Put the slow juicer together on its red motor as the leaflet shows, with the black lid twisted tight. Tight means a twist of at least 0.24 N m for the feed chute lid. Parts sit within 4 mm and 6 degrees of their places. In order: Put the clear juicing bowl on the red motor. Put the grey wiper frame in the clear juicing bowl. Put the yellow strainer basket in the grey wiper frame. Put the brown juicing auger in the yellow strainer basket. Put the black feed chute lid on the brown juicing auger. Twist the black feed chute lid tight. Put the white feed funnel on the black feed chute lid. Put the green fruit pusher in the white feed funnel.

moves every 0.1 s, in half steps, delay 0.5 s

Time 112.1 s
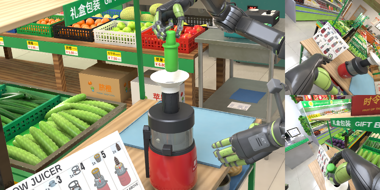C523 R517596576499571429400500501023t515525624i524562625m506564626r490542556l478542551e576608663 L551641497494545589591467523096t515512623i521394624m504394625r487393622l472396602e611678444

hold
hold
R505498503
R507496506
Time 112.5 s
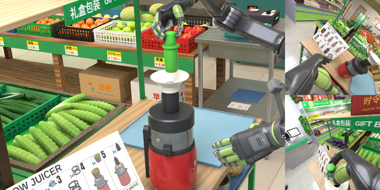C523 R517596576499571429400500501023t515525624i524562625m506564626r490542556l478542551e576608663 L551641497494545589591467523096t515512623i521394624m504394625r487393622l472396602e611678445

hold
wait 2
R498502502506500499500
R494508501510500500500
R494522499508500500500
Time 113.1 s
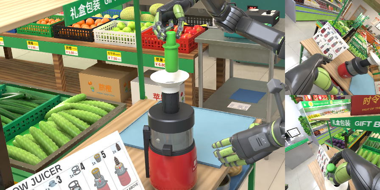C523 R517596577499571429400500501023t515525624i524562625m506564626r490542556l478542551e577608664 L552641497494545589591467523096t515512623i521394624m504394625r487393622l472396602e611678444

R496536499506500499500
R500542502
R503544505
R503544505
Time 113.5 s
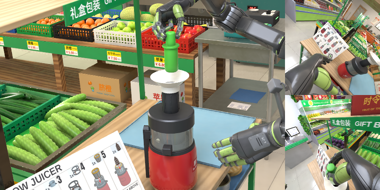C523 R517597577499573431400500501023t515525624i524562625m506564626r490542556l478542551e576608663 L552641497494545589591467523096t515512623i521394624m504394625r487393622l472396602e611678444

R503544503
R502544500
R502544500e507520514
R502544502
